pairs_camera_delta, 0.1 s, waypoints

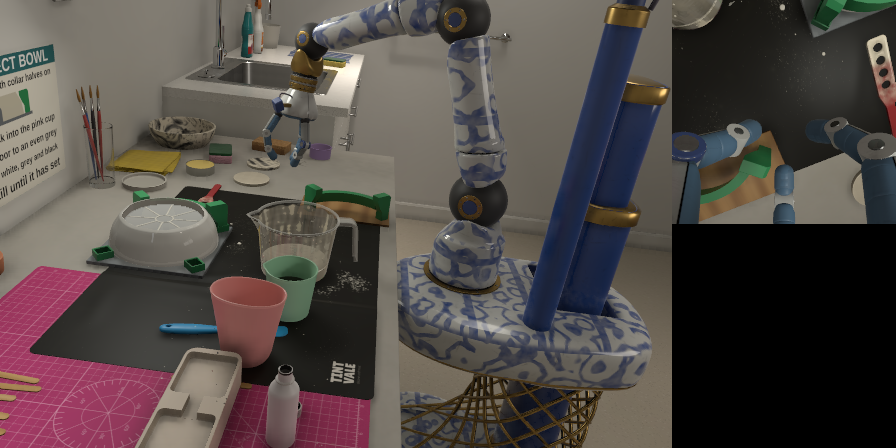R -108 -149 1261, -23 93 28, -56 -36 74, 44, tips 0 -30 147, 26 15 147, -26 15 146. Base. Camera 549, 10 -91 -41

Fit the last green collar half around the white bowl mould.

position x=+20 y=-3 z=+17 rotation rx=-1.9 ry=+17.4 rz=+1.3 grip=+1 thumb thumb_x=+0 thumb_y=+0 thumb_z=+0 index index_x=+0 index_y=+0 index_z=+0 middle middle_x=+0 middle_y=+0 middle_z=+0 | base forward=+0 left=+0 turn_left=+0.0
